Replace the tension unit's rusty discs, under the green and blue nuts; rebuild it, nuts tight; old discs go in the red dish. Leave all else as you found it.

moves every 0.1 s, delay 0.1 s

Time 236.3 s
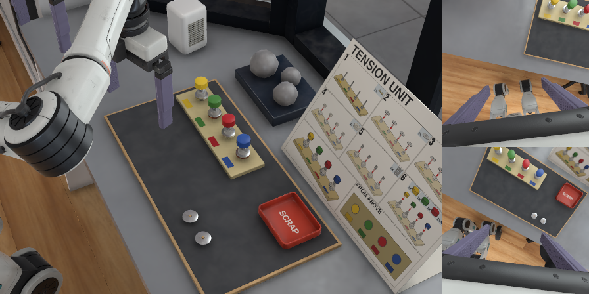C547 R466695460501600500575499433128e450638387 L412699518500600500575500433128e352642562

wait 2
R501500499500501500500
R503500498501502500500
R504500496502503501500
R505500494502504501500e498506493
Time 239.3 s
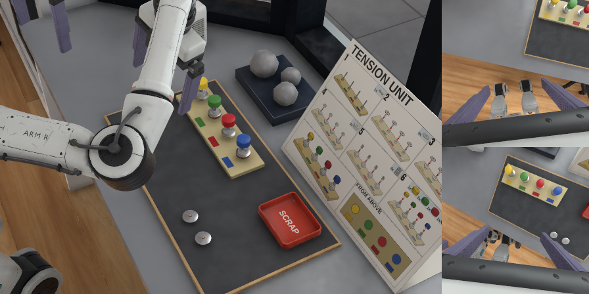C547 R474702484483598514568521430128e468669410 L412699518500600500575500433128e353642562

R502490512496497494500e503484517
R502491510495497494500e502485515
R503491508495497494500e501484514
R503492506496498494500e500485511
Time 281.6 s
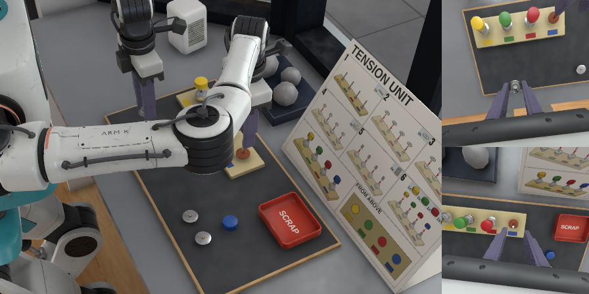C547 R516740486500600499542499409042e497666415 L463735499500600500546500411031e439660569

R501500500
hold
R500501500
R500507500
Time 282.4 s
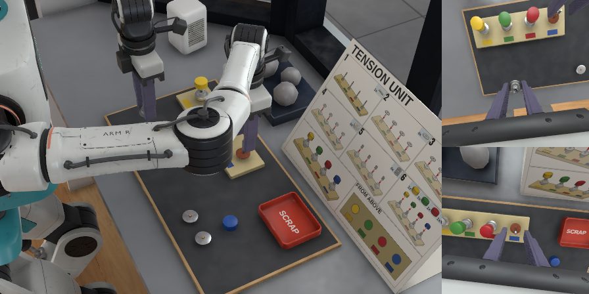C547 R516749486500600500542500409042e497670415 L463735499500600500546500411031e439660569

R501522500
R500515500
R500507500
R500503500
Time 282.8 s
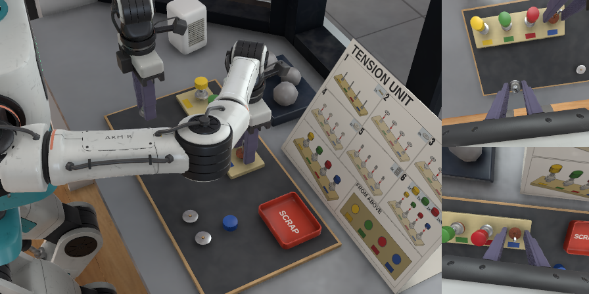C547 R517755486500600500542500409042e496674415 L463735499500600500546500411031e439660569

hold
hold
R500500500500500500486
hold
hold
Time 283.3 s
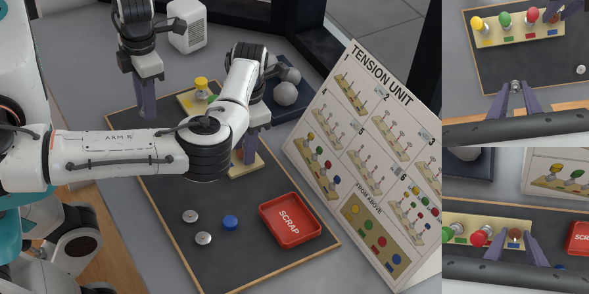C547 R517756486500600500542500409040e496674415 L463735499500600500546500411031e439660569

hold
hold
hold
R500493500
R500486500
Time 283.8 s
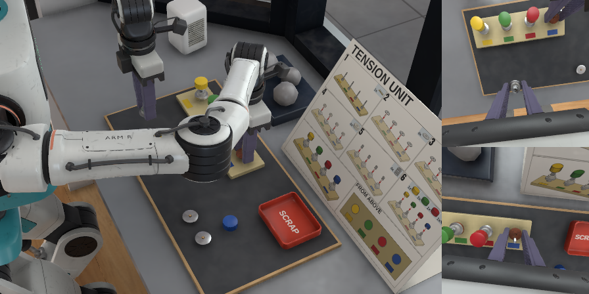C547 R517755486500600500542500409031e496673415 L463735499500600500546500411031e439660569

R500479500
R500474500
R500474500
R501478499
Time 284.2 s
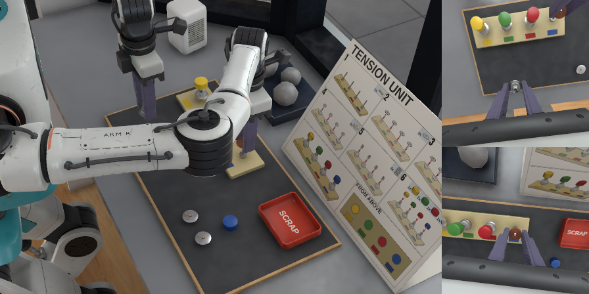C547 R517744486500600500542500409031e497668414 L463735499500600500546500411031e439660569

R505485492
R511490483
R518496472
R525499463e501497472
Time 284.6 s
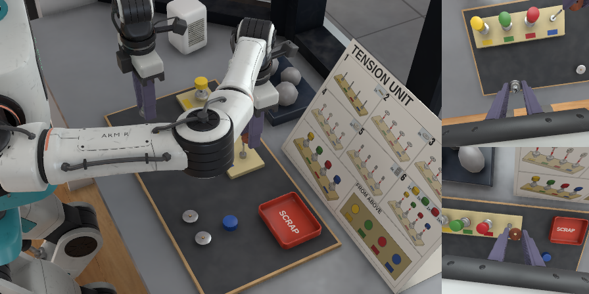C547 R521739479500600500542500409031e497666408 L463735499500600500546500411031e439660569

R528500458e499497468
R528500458e498499470
R528501458e497499473
R528500458e497499477
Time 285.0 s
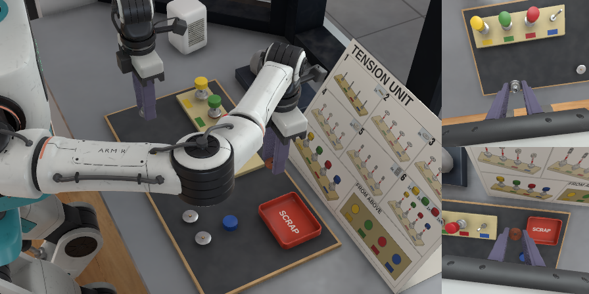C547 R534740460500600500542500409031e497665395 L463735499500600500546500411031e439660569

R528502459
R526505461
R519517471 L500500500
R511528483
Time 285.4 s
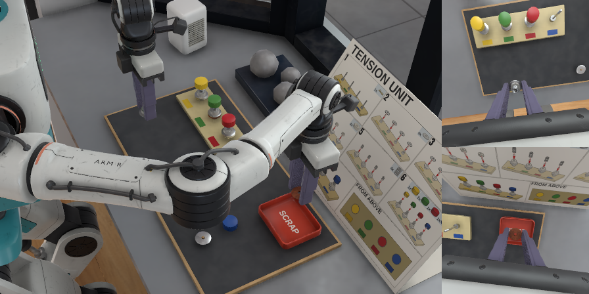C547 R544743444499600500542500409031e495668388 L463735499500600500546500411031e439660569

R505530493
R501524498
R500513500
hold
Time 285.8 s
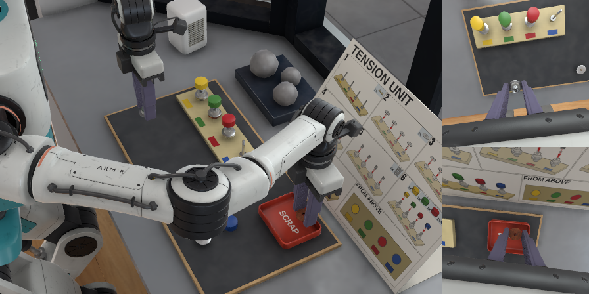C547 R545753442500600500542500409031e495672388 L463735499500600500546500411031e439660569

hold
hold
R497510500
R495518501
R496516500
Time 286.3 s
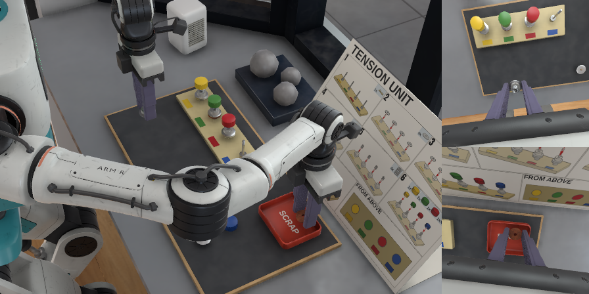C547 R545756442500600499542500409031e495674388 L463735499500600500546500411031e439660569

R498508501501500500510
R500503500501500500507
R500501500
hold
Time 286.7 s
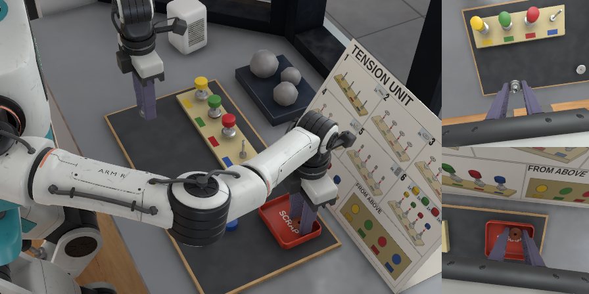C547 R544759442500600500542500409031e495675387 L463735499500600500546500411031e439660569

hold
hold
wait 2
R500496500
R500491500
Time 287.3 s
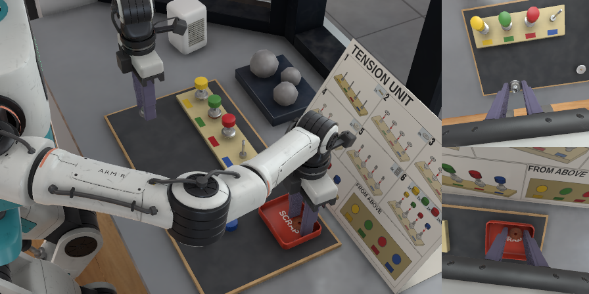C547 R544759442500600500542500409038e495675387 L463736499500600500546500411031e439660569

R500487500
R498485500500500500504
R491486501
R480489501
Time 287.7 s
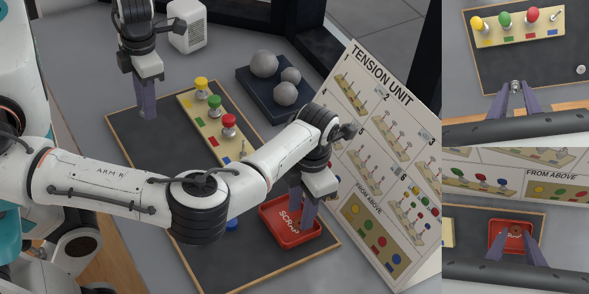C547 R542753442500600500542500409038e495672385 L463735499500600500546500411031e439660569

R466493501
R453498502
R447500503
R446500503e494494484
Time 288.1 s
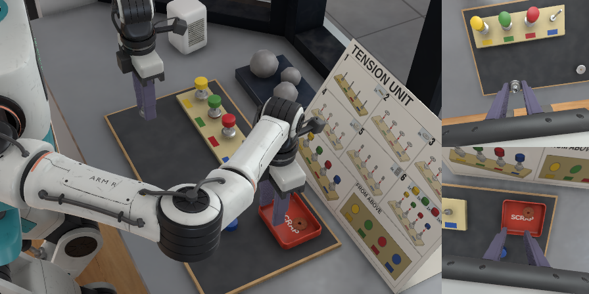C547 R523751443501600501542500409042e492670376 L463735499500600500546500411031e439660569

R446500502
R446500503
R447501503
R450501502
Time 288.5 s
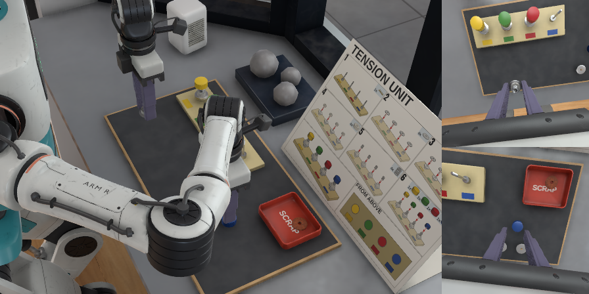C547 R499751444501600501542500409042e490669371 L463736499500600500546500411031e439660569

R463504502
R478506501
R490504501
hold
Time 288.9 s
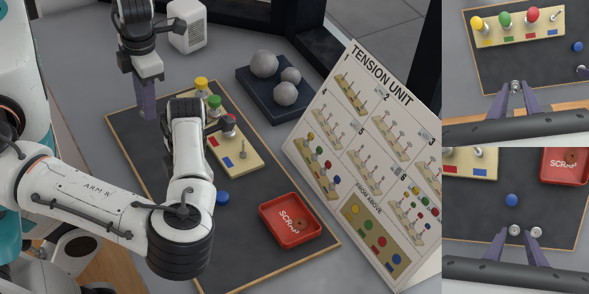C547 R488753445500600501542500409042e490670371 L463736499500600500546500411031e439660569

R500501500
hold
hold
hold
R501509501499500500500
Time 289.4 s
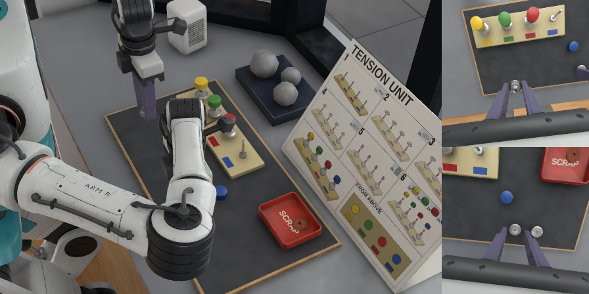C547 R488753445500600501542501409042e490671371 L463735499500600500546500411031e439660569

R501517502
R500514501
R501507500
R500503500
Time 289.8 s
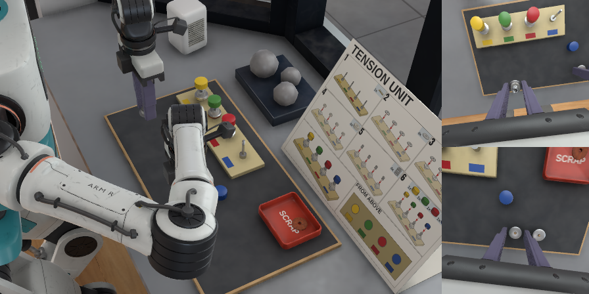C547 R488758445500600500542500409042e490673373 L463735499500600500546500411031e439660569

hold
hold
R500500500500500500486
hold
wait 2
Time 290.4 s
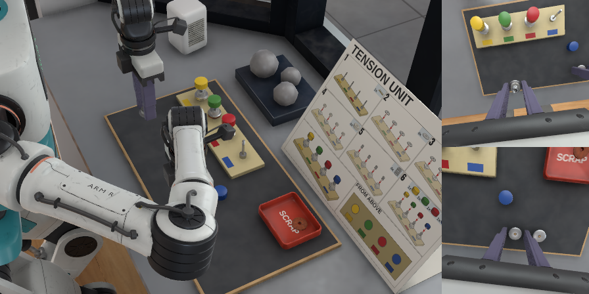C547 R488759445500600500542500409042e490674373 L463735499500600500546500411031e439660569

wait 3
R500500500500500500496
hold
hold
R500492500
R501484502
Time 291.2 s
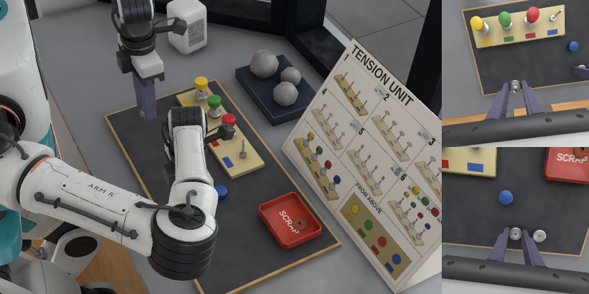C547 R488759445500600500542500409031e490673373 L463735499500600500546500411031e439660569

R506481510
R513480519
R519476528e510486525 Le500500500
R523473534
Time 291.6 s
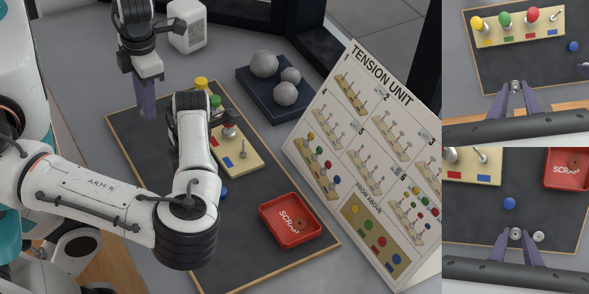C547 R492750451500600500542500409031e493668380 L463735499500600500546500411031e439660569

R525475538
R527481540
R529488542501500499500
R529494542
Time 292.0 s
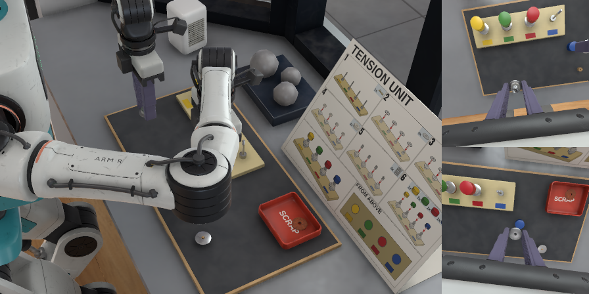C547 R504740468499600499542500409031e497665397 L463735499500600500546500411031e439660569

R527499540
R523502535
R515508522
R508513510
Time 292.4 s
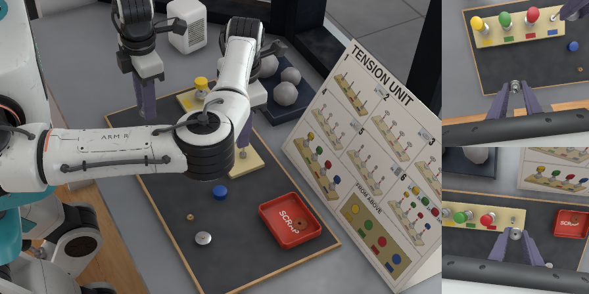C547 R515739485500600499542500409031e497667413 L463735499500600500546500411031e439660569

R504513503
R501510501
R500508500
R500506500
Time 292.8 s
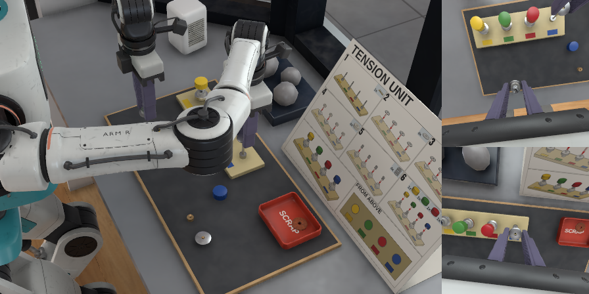C547 R516744486500600500542500409031e497669414 L463735499500600500546500411031e439660569

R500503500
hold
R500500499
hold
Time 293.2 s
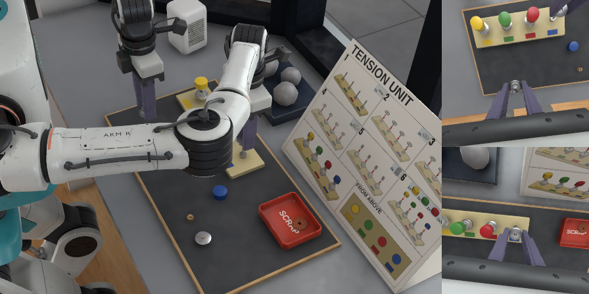C547 R516746486501600500542500409031e497670414 L463735499500600500546500411031e439660569

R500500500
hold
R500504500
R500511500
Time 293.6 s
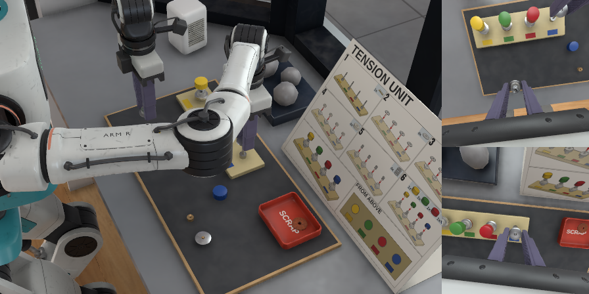C547 R516746486500600500542500409031e497670414 L463735499500600500546500411031e439660569

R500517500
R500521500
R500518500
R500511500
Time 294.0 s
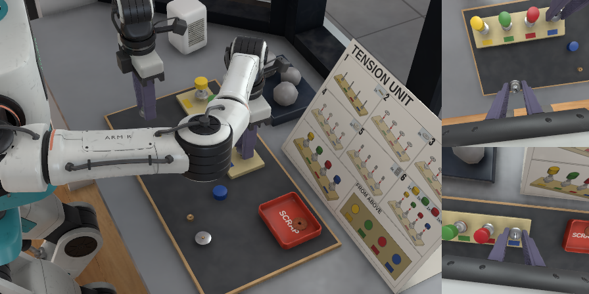C547 R516754486500600500542500409031e496674415 L463735499500600500546500411031e439660569

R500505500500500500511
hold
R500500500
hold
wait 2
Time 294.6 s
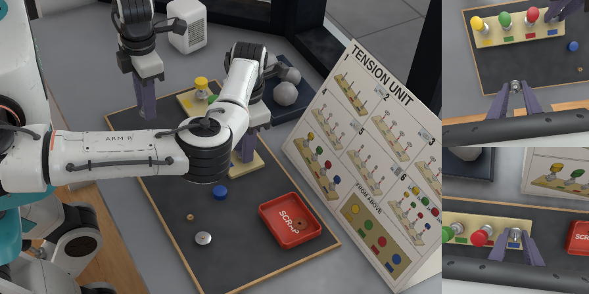C547 R516756486500600500542500409031e496675415 L463735499500600500546500411031e439660569

hold
hold
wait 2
R500488500
R500476500
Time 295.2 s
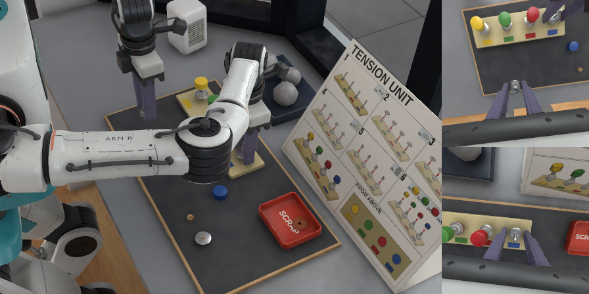C547 R516754486500600500542500409042e496674415 L463736499500600500546500411031e439660569

R500469500
R500468498
R498475491
R496485481 L501500500
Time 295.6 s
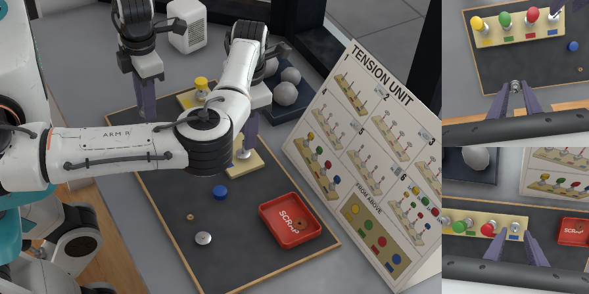C547 R516741485501600500542500409042e497667412 L463735499500600500546500411031e439660569

R495494465e501493463 L510500498
R493499453e499494452 L521501495
R491500447e495495447 L534502491
R491500446 L546503489
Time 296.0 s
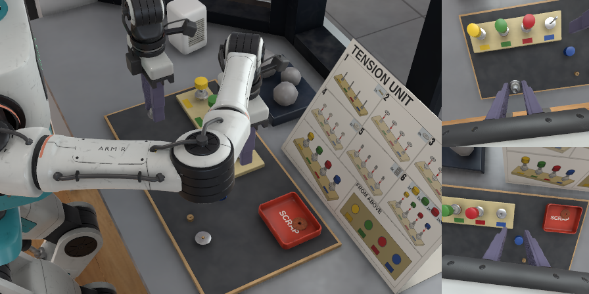C547 R513739466501600500542500409042e496664392 L472736497499600500546500411031e442661565

R491502447 L551503489
R491504450 L553503489
R493516461 L553504488
R496529476 L552503488
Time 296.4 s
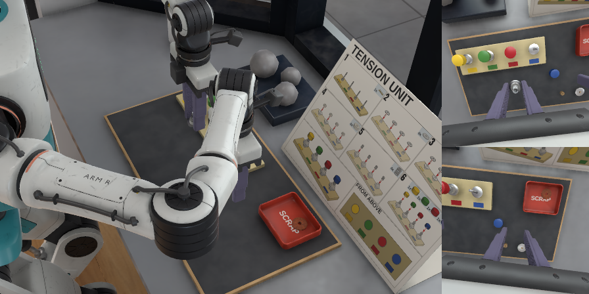C547 R509742445501600501542500409042e490666372 L495738491499600500546500411031e451664551

R498532489 L550503489
R499527497 L546504490
R500515500 L532508493
L518511496
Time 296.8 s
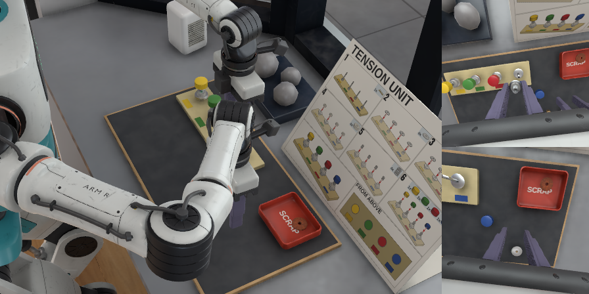C547 R508754442500600500542500409042e490671371 L514740487499600500546500411031e456667535

R500500500 L508510499
L503508500
L500507500
L499507500
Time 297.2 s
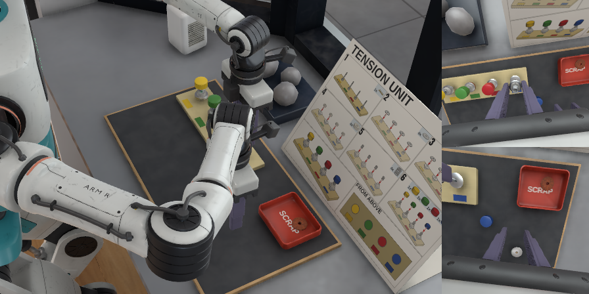C547 R508754442500600500542500409042e490671371 L516744487500600500546500411031e457669533

hold
L500501500
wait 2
L500504500
L500509500
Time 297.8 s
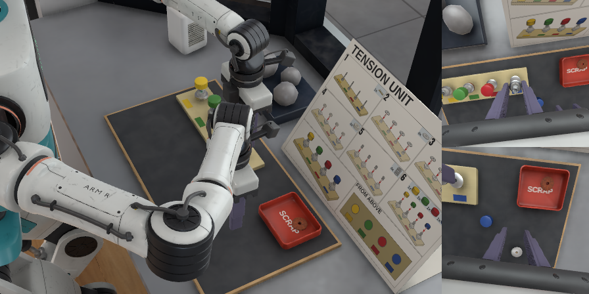C547 R508754442500600500542500409042e490671371 L516745487500600500546500411031e457670533

L500511500
L500511500
L500512500
L500512500
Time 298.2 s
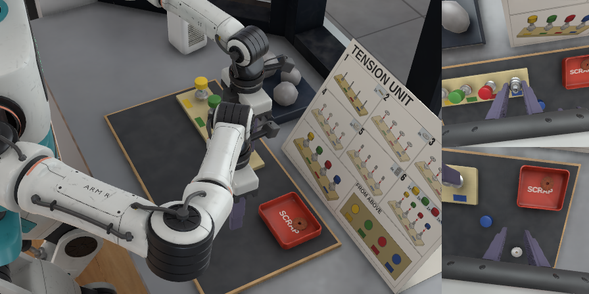C547 R508754442500600500542500409042e490671371 L516750487500600500546500411031e457673532

L501509500
L500506500500500500511
L500503500
L500501500
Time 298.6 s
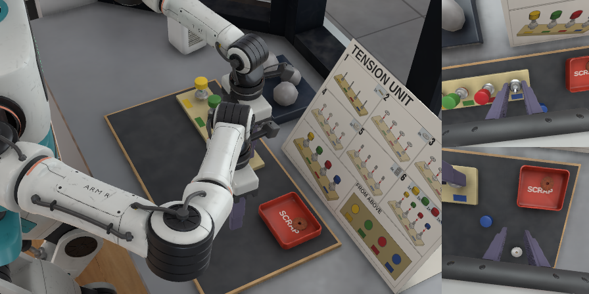C547 R508754442500600500542500409042e490671371 L516754487500600500546500411031e457675532

hold
hold
hold
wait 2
L500489500
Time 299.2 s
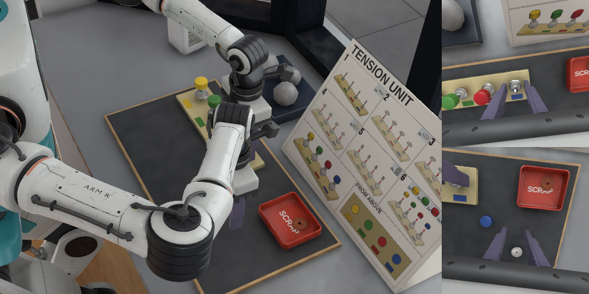C547 R508754442500600500542500409042e490671371 L516754487500600500546500411042e457675532

L500478500
L500472500
L499470500
L494475502
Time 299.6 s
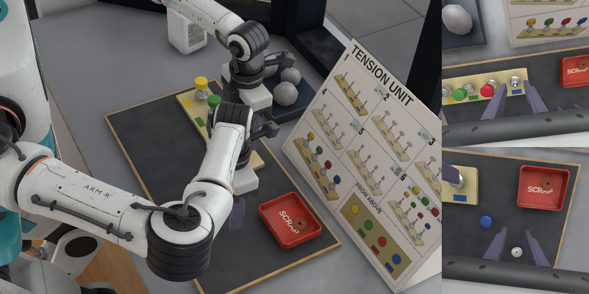C547 R508754442500600500542500409042e490671371 L516742487500600500546500411042e457668533

L488482505
L476490511
R500500502 L463497516e487491540
R498500509 L457499519e484489541
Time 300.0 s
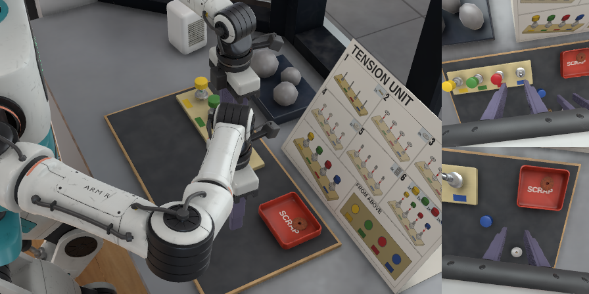C547 R508754442500600500542500409042e490671371 L505737491501600500546499411042e453664546

R495500519 L455499520e481492540
R491500531 L454499520e479496538
R489500539 L454499520e478497535
R491500534 L453499520
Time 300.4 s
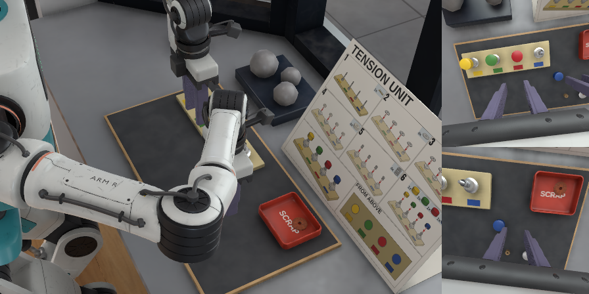C547 R505754455500600500542500409042e494671382 L485737500501600499546499411042e444661563

R494500524 L453499520
R496500512 L454499520
R499499504 L454499520
L455499519501500501500
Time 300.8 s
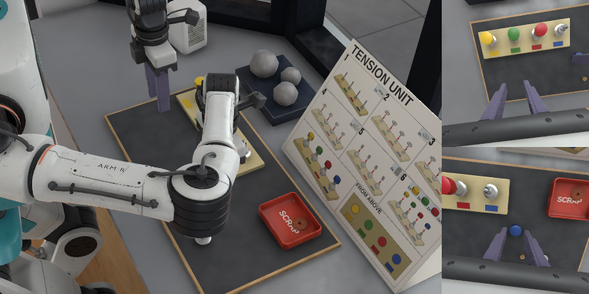C547 R503754461500600500542500409042e496672389 L465736509501600499546499411042e432660577

L457500518
L466500515
L476500511
L488500505
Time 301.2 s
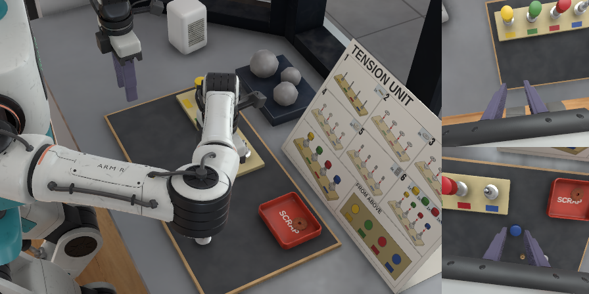C547 R503753461500600500542500409042e495672388 L449736516501600500546499411042e421660585

L496500501
hold
hold
R500511500
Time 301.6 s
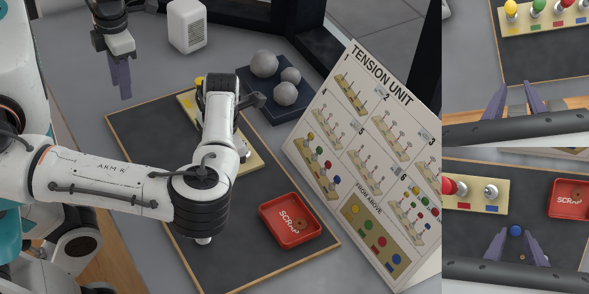C547 R503753461500600500542500409042e495672388 L448736516500600500546500411042e420660585

R501520500
R501516500
R500508500
R500503500
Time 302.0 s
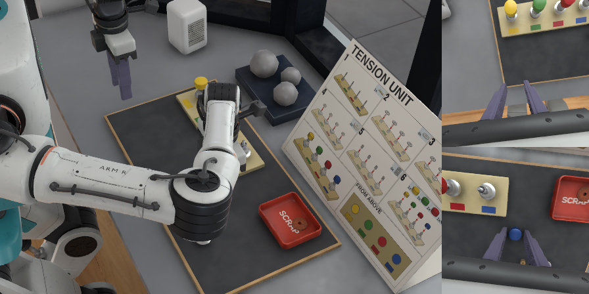C547 R504760461500600500542500409042e495675389 L448736516500600500546500411042e420660585

hold
hold
R500500500500500500483
hold
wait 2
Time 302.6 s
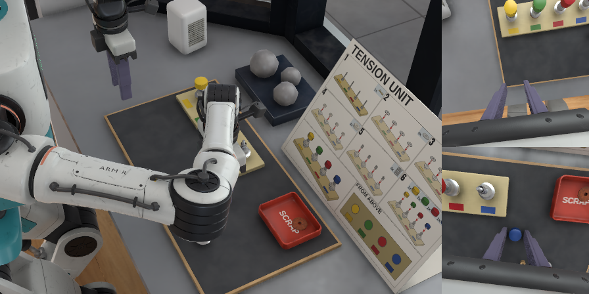C547 R504760461500600500542500409029e495675389 L448736516500600500546500411042e420660585

hold
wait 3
R500492500 L499493505
R500484501500499500500 L498489509
R503480506500493500500 L497498510
